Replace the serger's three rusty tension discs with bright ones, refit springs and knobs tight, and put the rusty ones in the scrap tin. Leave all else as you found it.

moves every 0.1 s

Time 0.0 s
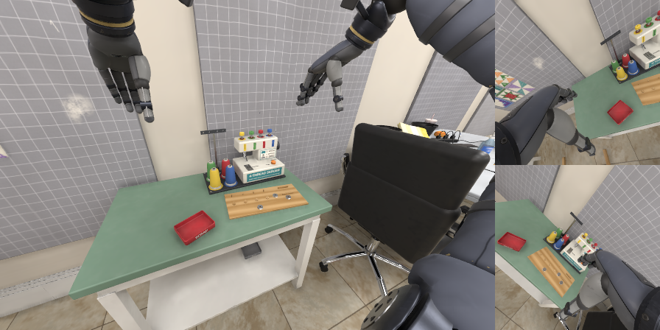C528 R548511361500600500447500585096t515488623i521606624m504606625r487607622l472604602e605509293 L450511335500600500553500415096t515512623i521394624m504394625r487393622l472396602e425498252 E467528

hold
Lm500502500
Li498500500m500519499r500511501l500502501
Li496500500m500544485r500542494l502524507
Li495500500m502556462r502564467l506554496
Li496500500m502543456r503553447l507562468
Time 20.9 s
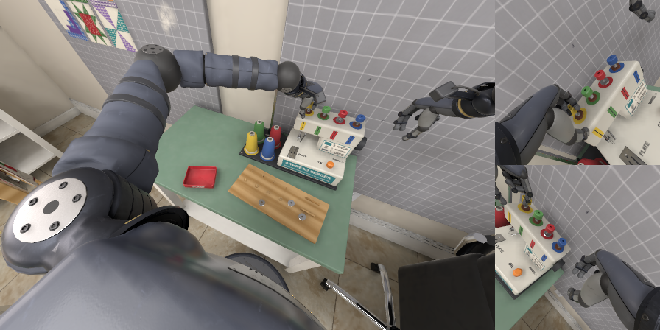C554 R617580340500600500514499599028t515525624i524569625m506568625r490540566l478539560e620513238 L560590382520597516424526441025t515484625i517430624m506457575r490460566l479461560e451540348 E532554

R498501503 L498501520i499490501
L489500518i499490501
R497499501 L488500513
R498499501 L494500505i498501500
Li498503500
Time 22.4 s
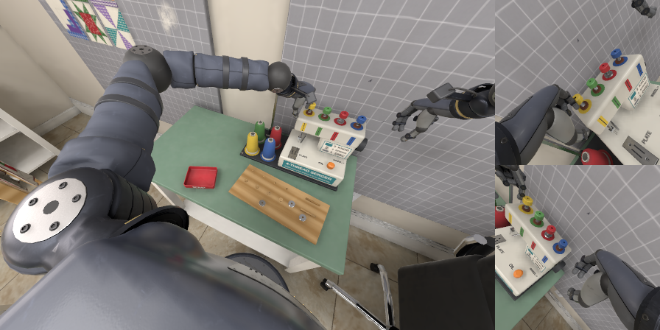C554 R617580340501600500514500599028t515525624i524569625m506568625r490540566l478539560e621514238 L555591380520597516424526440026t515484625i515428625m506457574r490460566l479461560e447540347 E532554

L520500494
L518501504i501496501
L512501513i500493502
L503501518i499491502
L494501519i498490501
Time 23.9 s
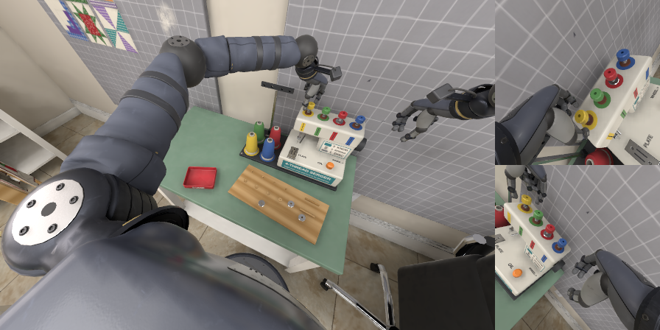C554 R617581340500600500514500599028t515525624i524569625m506568625r490540566l478539560e620514238 L563589388500600500421500438030t515484625i515422626m506457575r490460566l479461560e467536346 E532554

R499499500
L498500501
hold
hold
hold
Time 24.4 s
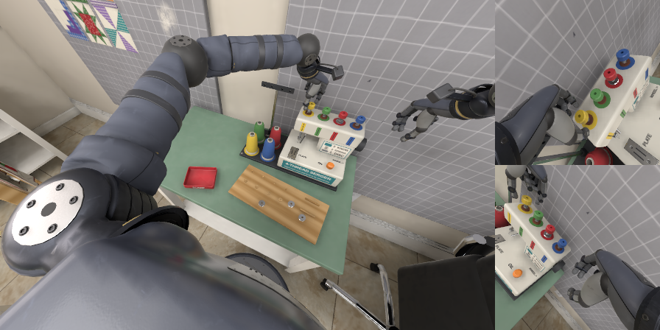C555 R617581340500600500514500599028t515525624i524569625m506568625r490540566l478539560e621514238 L563589388500600500421500438030t515484625i515422626m506457575r490460566l479461560e468536346 E532554

R500498499
R501494497500500499500
R504489494500500498500
R506485491500500497500
R508479488501501496500e498485487
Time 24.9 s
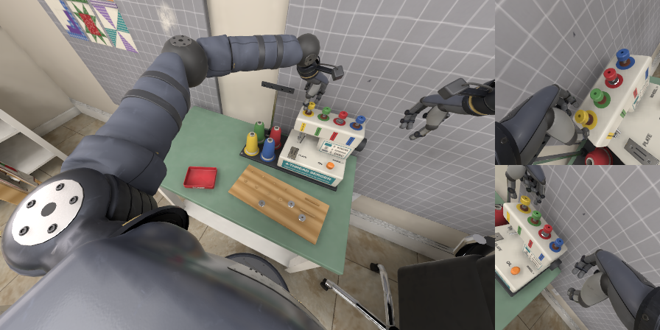C555 R619575337504600500514499599028t515525624i524569625m506568625r490540566l478539560e621511235 L563589388500600500421500438030t515484625i515422626m506457575r490460566l479461560e468536346 E532554

R510474484501501495500e496480483
R510470481500501495500e496479479
R510468477500501495500e496479476
R511466474501502494500e494478471
R511465470501502493500e493478468
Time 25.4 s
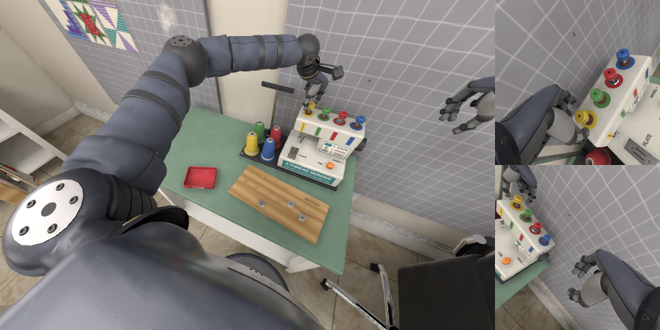C555 R625558325515599502517495598028t515525624i524569625m506568625r490540566l478539560e618500222 L563589388500600500421500438030t515484625i515422626m506457575r490460566l479461560e468535346 E532554

R510464467500502494500e492480465
R508464464501502494500e490482463
R507466462501503494500e489484460
R505468460501503495500e489487459
R502471459501503496500e489491458
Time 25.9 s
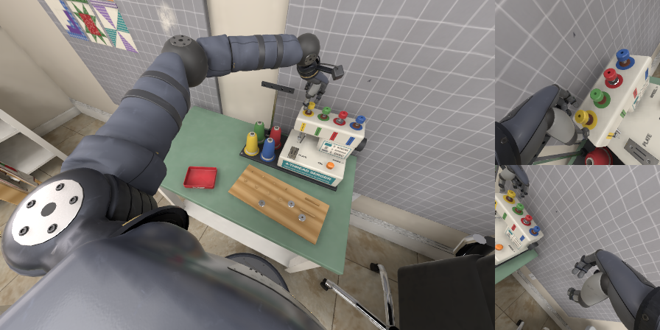C554 R629539304525597504521491597028t515525624i524569625m506568625r490540566l478539560e613490200 L563589388500600500421500438030t515484625i515422626m506457575r490460566l479461560e468535346 E532554

R500475459501503497500e489495459
R498479460501502497500e489499460
R496482463502502497500e489502461
R494485465502502498500e489505464
R492489467501501499500e490507467
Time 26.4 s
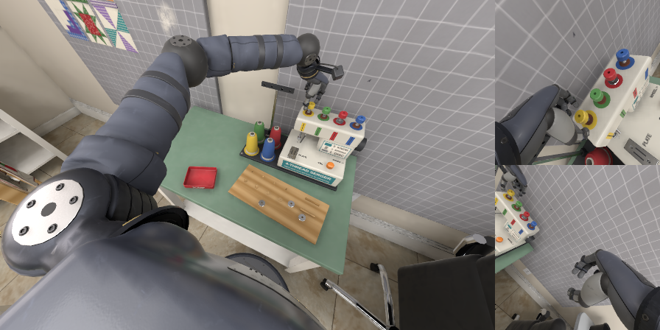C554 R627528283530595507524485596028t515525624i524569625m506568625r490540566l478539560e607491178 L563589388500600500421500438030t515484625i515422626m506457575r490460566l479461560e468535346 E532554

R491492470501500499500e492509470
R491494474501500499500e493510473
R492496477501500499500e494510477
R492498481501500500500e495510480
R492499484501499500500e496510483
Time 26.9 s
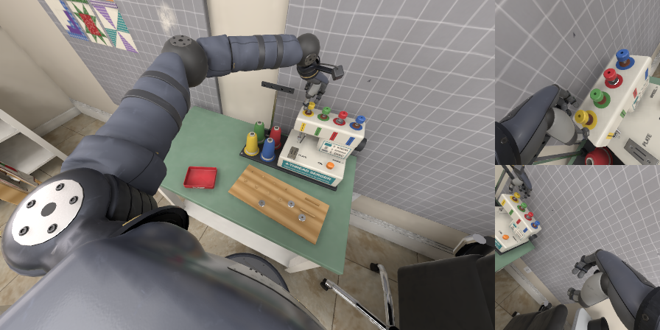C554 R623526270531594510523482596028t515525624i524569625m506568625r490540566l478539560e603497163 L563589388500600500421500438030t515484625i515422626m506457575r490460566l479461560e468535346 E532554

R493500487501499500500e497509487
R494500490e497507490
R496500494e498504493
R497500497500500499500
hold
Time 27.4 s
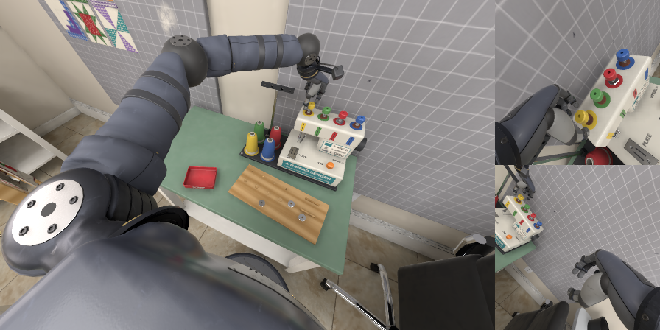C554 R620526266532594511522481596028t515525624i524569625m506568625r490540566l478539560e602500158 L563589388500600500421500438030t515484625i515422626m506457575r490460566l479461560e468535346 E532554

hold
R500503492499498502500
R500508484498496503500
R501512476497493505500
R501515471496491508500
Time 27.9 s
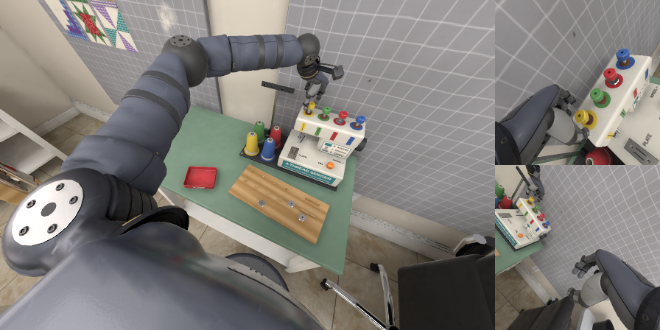C554 R620530258526596510516485598028t515525624i524569625m506568625r490540566l478539560e606510154 L563589388500600500421500438030t515484625i515422626m506457575r490460566l479461560e468535346 E532554

R501516471495490509500e513543489
R500515473494489509500e507534491
R499514473494488509500e499524489
R499515473494489509500
R500515472494490508500
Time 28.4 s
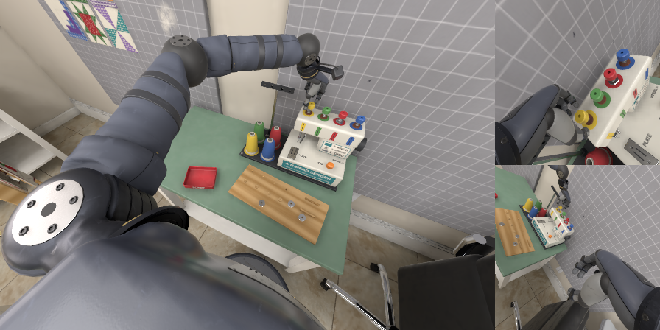C554 R619539242507600504497496600028t515525624i524569625m506568625r490540566l478539560e607527148 L563589388500600500421500438030t515484625i515422626m506457575r490460566l479461560e468535346 E532554

R500515472495491507500
R500512477497493506500
R500508485498496504500
R500504493
hold
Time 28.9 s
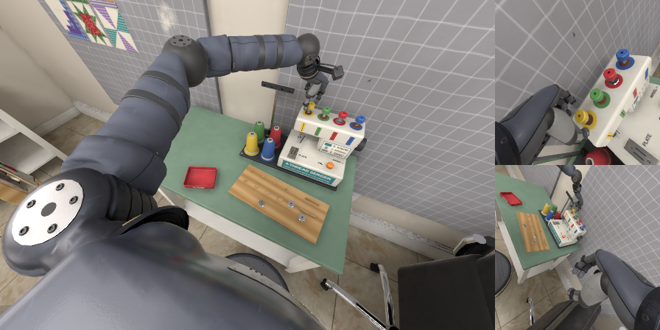C554 R619544233499600501488499599028t515525624i524569625m506568625r490540566l478539560e602529142 L563589388500600500421500438030t515484625i515422626m506457575r490460566l479461560e468536346 E532554

hold
Lt500496500i500505500
Lt500495500
Li500506500
L500500500t500496500i500506500
Lt500496500i500506500
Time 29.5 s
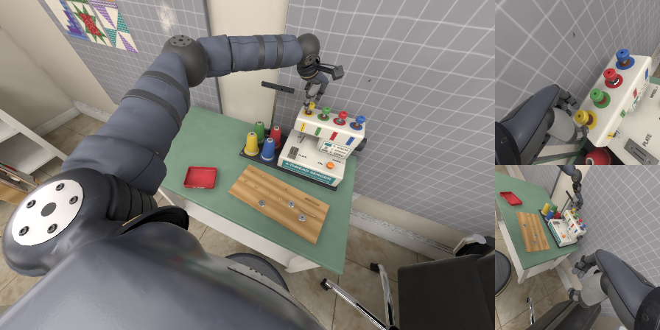C554 R619544234499600500488500599028t515525624i524569625m506568625r490540566l478539560e602529142 L563589388500600500421500438022t515479625i515428626m506457575r490460566l479461560e468535346 E532554

Lt500496500i500506500
Lt500495500i500506500
Lt500495500i500506500
Lt499495500i500506500
Lt500499499i500503499
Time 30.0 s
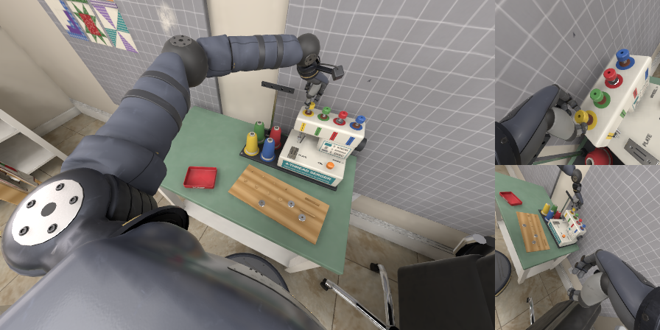C554 R619544234499600500488500599028t515525624i524569625m506568625r490540566l478539560e602529142 L563589388500600500421500438013t515474625i515434626m506457575r490460566l479461560e468535346 E532554

Lt500494498i501508497m500500499r500500499l500500499
Lt501488497i502513496m500500497r500500497l500500497
Lt501485496i502516495
Re505508502 Lm500500497r500500497
Re511517505 Lm500500497r500500497l501499497
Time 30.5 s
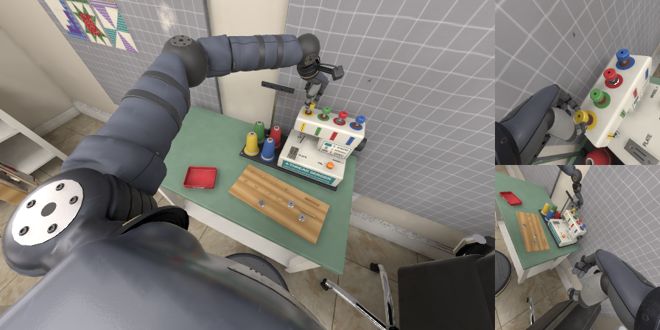C554 R619544234499600500488499599028t515525624i524569625m506568625r490540566l478539560e603530142 L563589388500600500421500438011t515473624i515436625m506457572r490460563l479461557e469536346 E532554

R500500499e512518507 Lm500500497
Re511517507 Lm500500497r500500497
Re510515507 Lm500500497r500500497l500500498
Re510513508
Re509513507 Lm500500497r500499497l500500498
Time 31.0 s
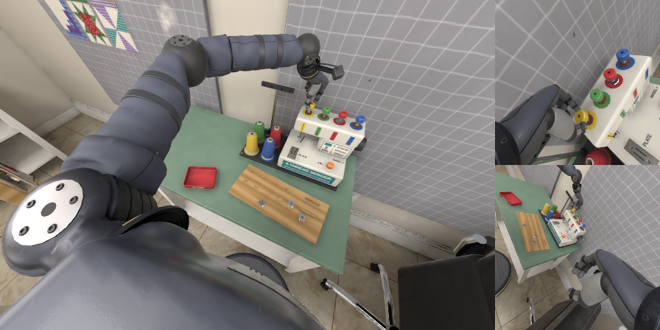C555 R619544233499600500488499599028t515525624i524569625m506568625r490540566l478539560e608539146 L563589388500600500421500438011t516473624i515436625m506456567r490460559l479460554e468535346 E532554

R497500506 L500500499500490500500
R494499515 L500501499500477500500m500500497l500499498
R490498527 L500500500500470500500e514485495
R488498536500501500500 L500500500500469500500m500499498r500499499
R485498543500502500500 L500497500500478500500
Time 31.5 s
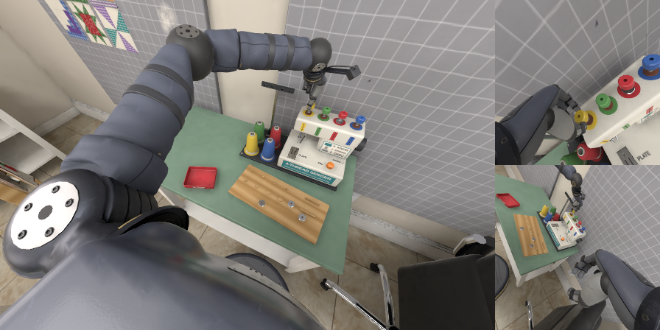C554 R615543244499600500488500599028t515525624i524569625m506568625r490540566l478539560e618541157 L563589388500600500452500412011t516472624i515436625m506456564r490459557l478459551e474531345 E532554

R483497547500502500500 L500493500500491500500
R482497549500502500500 L500486499500498500500r499499499l500499499
R482497549500502499500 L499480499
R482497548500502499500e516497559 L495480489
R482497548500502500500 L488483476
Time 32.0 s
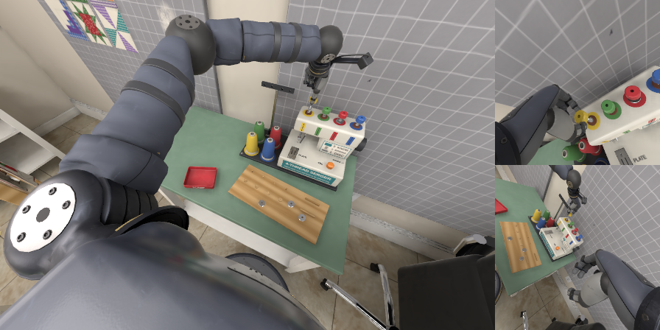C555 R606542271500600499492501600028t515525624i524569625m506568625r490540566l478539560e632542189 L562581386500600500460500408011t515472624i515436625m506455563r490458556l478458551e473526344 E532554

R481497548501503500500 L482492465e477487501
R481497549501503500500 L479503459e475490501
R482499549500502500500 L479515458e478495501
R483502549500502499500 L481524460
R483505548501503499500 L483532464
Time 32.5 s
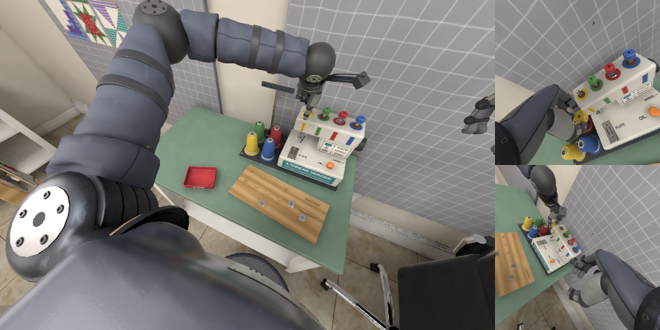C554 R596541299500600499497501600028t515525624i524569625m506568625r490540566l478539560e633539220 L552585365501600501460501409011t515472624i515436625m506455563r490458556l478458550e461523345 E532554

R482507548501503500500 L485537468
R482510548501503500500 L486540471
R483512547501503500500 L486541472e501515503
R483515546501503500500 L486541472e502516503
R484518545500503500500 L487541472e504520503
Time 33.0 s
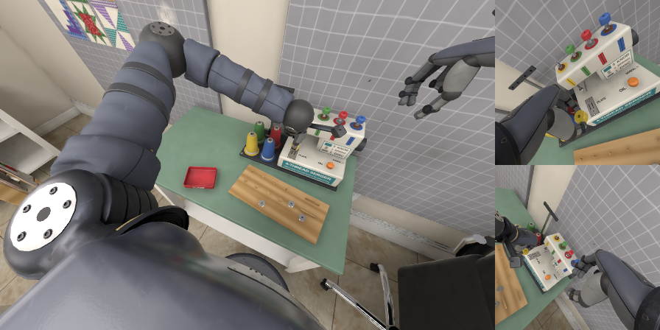C555 R586547325500600499503501600028t515525624i524569625m506568625r490540566l478539560e625538243 L544607348500600500460500409011t515472624i515436625m506455563r490458556l478458550e460531346 E532554

R484521544500503500500 L487541472e505524503
R484523544501502500500 L487541473e507525502
R484524543501502500500 L488542476e509525501
R485525542501503500500 L490545479
R485525543501503500500 L493544485
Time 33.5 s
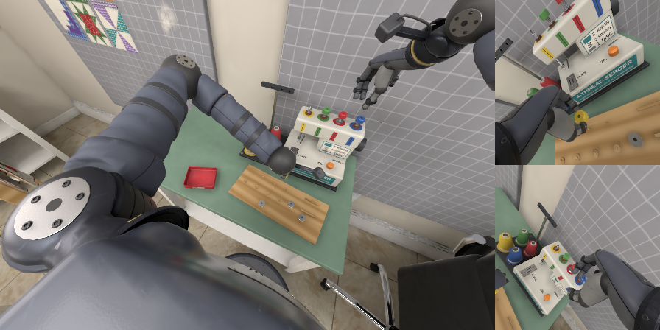C554 R577559350500600499508501600028t515525624i524569625m506568625r490540566l478539560e613541261 L537631335500600500459500409011t515472624i515436625m506455563r490458556l478458550e464546347 E532554

R484525543e472503527 L496541491e508527498
R484525543500502500500e470500526 L498533496e509521497
R485524543501502500500e466502527 L499523499e504515498
R485524543501502500500 L500515500e503510498
R485526542501502500500e456501526 L500510500
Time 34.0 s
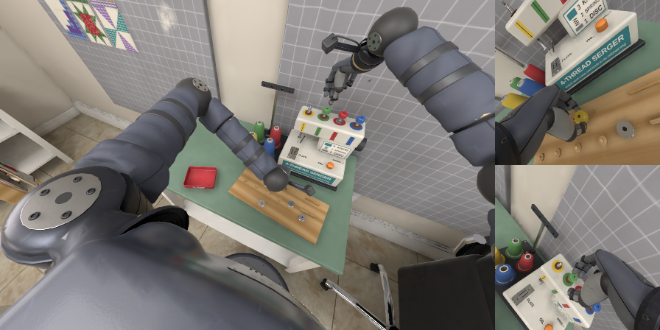C554 R568573374500600499512501599028t515525624i524569625m506568625r490540566l478539560e594542277 L536647332500600500460500409011t515472624i515436625m506455563r490458556l478458550e467557346 E532554

R486529538501502500500e456496521 L499506499
R489531532e456501518
R495531521
R499531508501501500500
R502525501 L501499500
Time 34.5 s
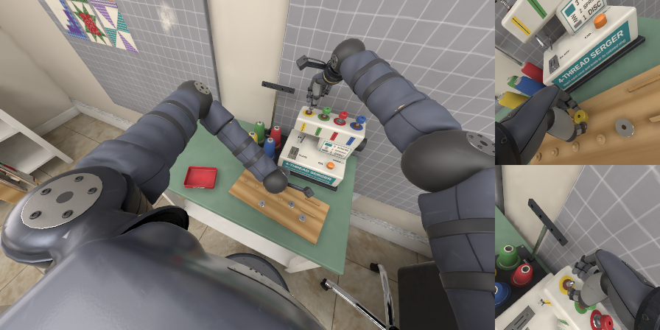C555 R563589388500600499514501599028t515525624i524569625m506568625r490540566l478539560e575545285 L536648332500600500460500409011t515472624i515436625m506455563r490458556l478458550e468558346 E532554

R502519499
R501510500
R500504500
R500500500
hold
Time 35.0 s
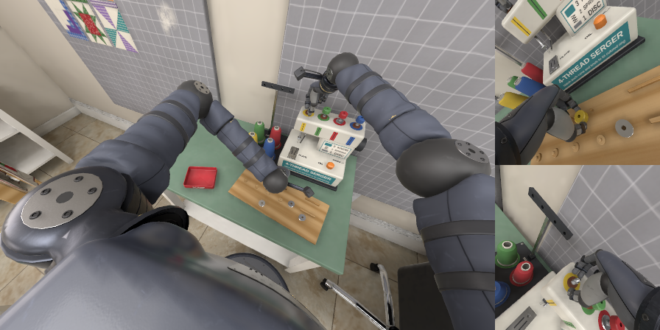C555 R563595388500600499514501599028t515525624i524569625m506568625r490540566l478539560e575548285 L536648332500600500460500409011t515472624i515436625m506455563r490458556l478458550e468558346 E532554

hold
hold
R500497500
R500496501
R500497501 L500500500
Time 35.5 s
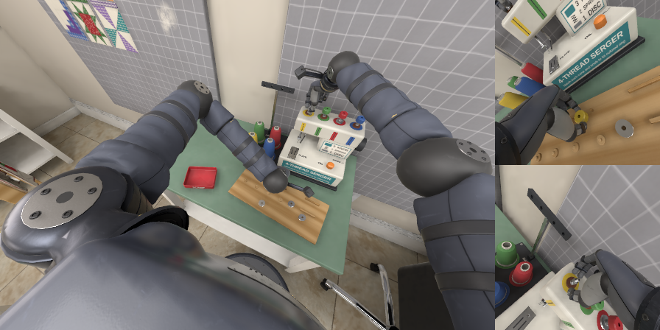C555 R563594388500600499514501599028t515525624i524569625m506568625r490540566l478539560e575547285 L536648332500600500460500409011t515472624i515436625m506455563r490458556l478458550e467558346 E532554

hold
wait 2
Rt500505500i500496500m500495500 Lt500493498i501508498
Lt499500500i500501500
Rm500495500 Lt500501500i500498500
Rt500504500i500496500m500495500 Lt500502500i500497500
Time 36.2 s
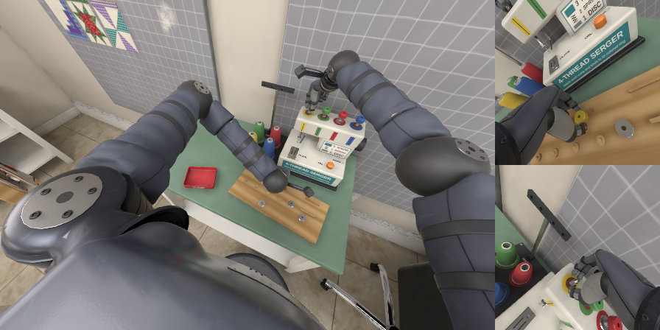C554 R563593388500600499514501599019t515530624i524565625m506563625r490540566l478539560e574547285 L536648332500600500460500409014t515474624i515435626m506455563r490458556l478458550e467558346 E532554

Rt500504500i500496500m500495500 Lt500503500i500496500
Ri500496500m500495500 Lt500508500i500491500m500500502r500501502l500501501
Rt500504500i500496500m500495500 Lt500506500m500500506r500502506l501502505
Rt500504500i500496500m500495500 Lr500501505l500502504
Rt500504500i500496500m500495500 Lm500500506l501502506
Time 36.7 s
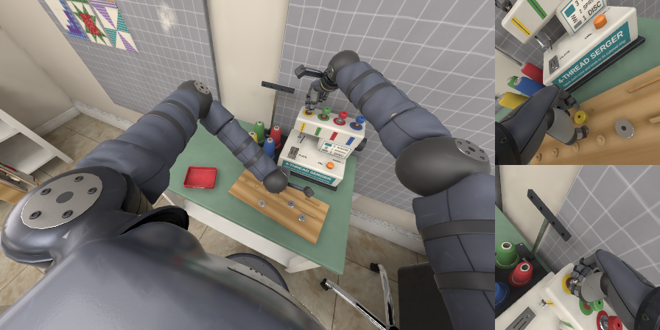C554 R563594388500600499514501599008t515535624i524559625m506556626r490540566l478539560e574547285 L536648332500600500460500409025t515481624i515425626m506456568r490460560l478460554e467558346 E532554

Rt499500500i500496500m500497500 Lm500501505r500500502
Ri500496500m500500499 Lm500501505r500500502l501500504
Rt500499500i500495500 Lr500500502l501500502
Ri500495500 Lr500500502l500500502
Rt500503499i500500499m500499500 Lr500500502
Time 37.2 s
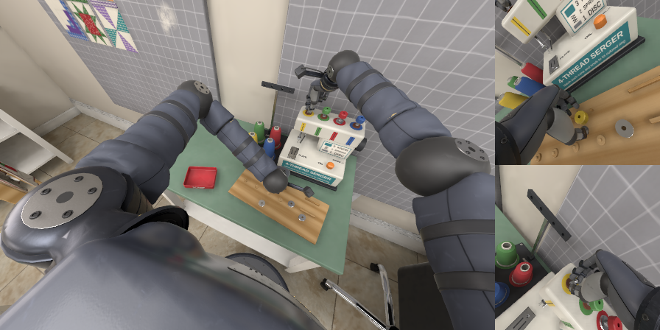C555 R563593388500600499514501599006t515534625i524554626m506555625r490540566l478539560e574547285 L536648332500600500460500409025t515481624i515425626m506457574r490459563l479461559e467558346 E532554

Rt501509498i499499499m500497499r500500498l500500499 Lr500500502
Rr500500497l501500497 Lr500500502
R500496500t501509498i499497499m500496499 L500498500
R500488500i499495498m500496498r500500497 L500496500
R500482500r500500497l501501497 L500493500
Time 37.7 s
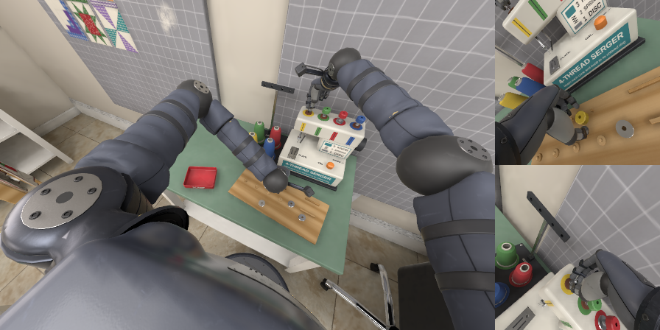C555 R563591388500600499514501599004t515536625i524555625m506555625r490540563l479539557e574546285 L536647332500600500460500409025t515481624i515425626m506457574r490459566l478461560e467557346 E532554

R500480500 L500490499
R501476499i499497499r500500497 L500486499
R503469497r500501497l500500498 L500482500500501500500
R512472489 L501478502500504500500e495482502
R526484476e548490482 L501476503500507500500e492478502
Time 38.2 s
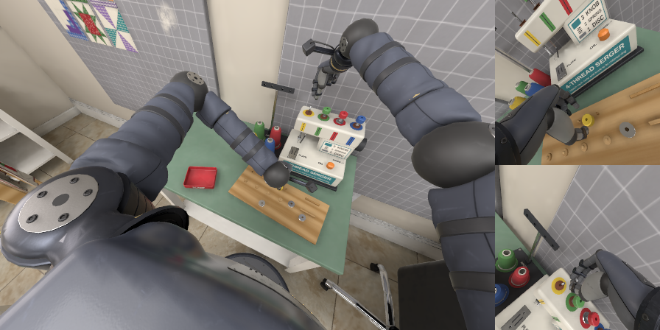C555 R566577386500600500514500599003t515536625i524555625m506555625r490540559l479540553e578540284 L536639332500600500457500410025t515481624i515425626m506457574r490459566l478461560e465551347 E532554

R538495467t500508497i499496498r500501498l500501498e560494474 L502476504500509500500
R541502464t500509497i499495498m500495498e556500470 L503479504500510501500
R540505464t500510496r500501498e549504469 L502481505500511500500
R538505465t500511496r500501499l500501499e543504467 L501482507500511500500
R538504465m499494497 L501483509500510500500
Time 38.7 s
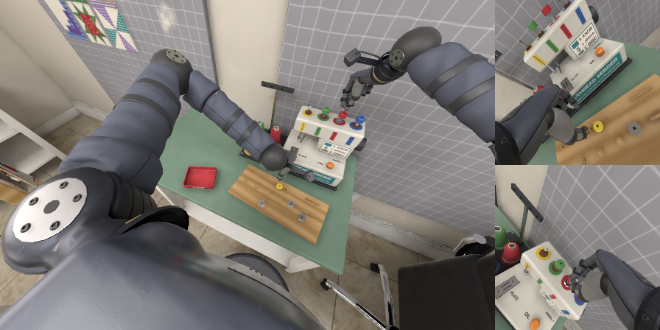C554 R586577367500600500514500599003t515537624i524555625m507555625r490542557l478541551e607539267 L537627336500600500440500420025t515481624i515425626m506457574r490459566l478461560e458541348 E532554

R539504465r499501499 L502484508500511500500
R540504465 L503483509500511500500
R539504465t501508498m500495498 L503483511500510500500
R536504468t500506498i499496499m500496498r500501500 L502484512499509500500e491483497
R532504471 L502485511499508500500
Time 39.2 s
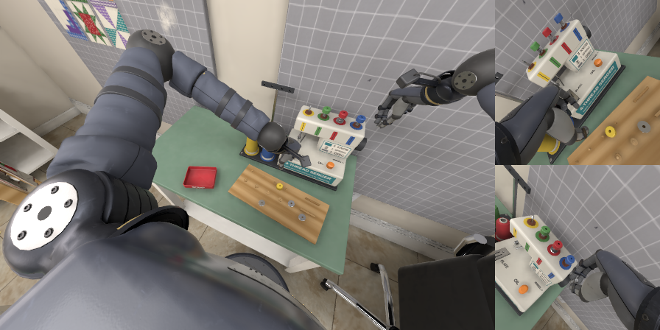C554 R608579348500600500514500599003t515536624i524554625m506554625r490543556l478542551e623543247 L538618341500600500426500433025t515481624i515425626m506457574r490459566l478461560e451532347 E532554

R526503477 L502487509500506499500
R519502484e508500483 L502490507500504500500
R510501491e505498489 L501494504500502500500
R504500496 L500498502
hold
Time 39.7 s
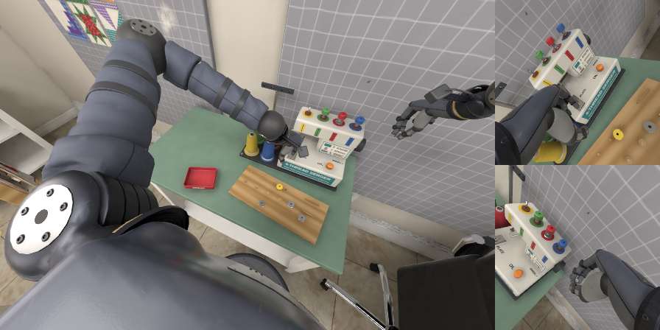C554 R616582340500600500514500599003t515536624i524554625m506554625r490543556l478542551e628545238 L539615344500600500421500438025t515481624i515425626m506457574r490459566l478461560e450529346 E532554

hold
hold
Lt500501500i500499500
Lt500507501i500491501
Lt500518502i500480501
Lt500526500i500474499
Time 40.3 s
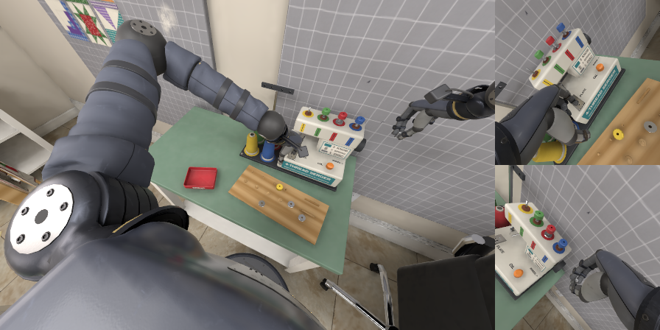C554 R617582340500600499514501599003t515536624i524554625m506554625r490543556l478542551e628544238 L539615344500600500421500438044t515493626i515410627m506456574r490459566l478461560e450529346 E532554

Lt500524498i500479497
hold
hold
hold
hold
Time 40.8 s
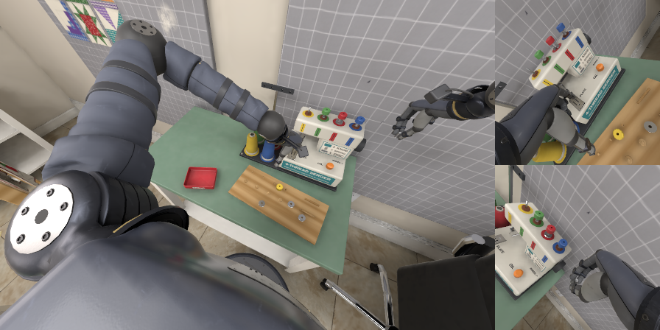C554 R616582340500600499514501599003t515536624i524554625m506554625r490543556l478542551e628544238 L539615344500600500422500438071t515512623i515395624m506456574r490459566l478461560e450529346 E532554

L502493504t500488501i500508501
L506485510t500484500i500511501
L509476516t500485498i500512501
L512470520t500489493i500513492
L514465523t500488486i500514486
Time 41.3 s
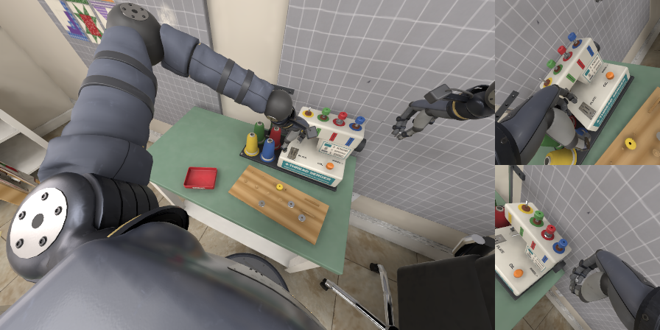C554 R616582340500600499514501599003t515536624i524554625m506554625r490543556l478542551e628544238 L544603352500600500421500438043t515493620i515413622m506456574r490459566l478461560e450524345 E532554

L515462526t501490485i501513483e506479493
L515461528t501489489i501510489
L516463529t499498498i500501500
L517468533t500496499i500502500m500500498r500500498l501500498
L519475538t500497499i500503499m500500501r500501500l501500500
